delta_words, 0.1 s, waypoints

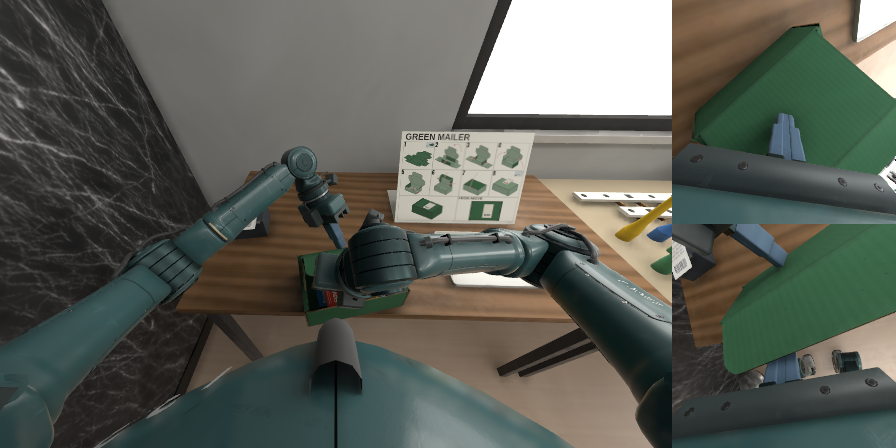R 4 379 219, -21 90 39, 97 22 0, 0. L 9 417 351, 41 86 -29, 70 -50 -51, 0. Base. Head 0 45. Camera 564, 0 71 71, 100 0 0

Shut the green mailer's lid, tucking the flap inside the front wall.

R right 5 up 10 near 10 tipnear 1 open 4 L down 6 near 4 tipaway 0 open 3 B500500500 E501500
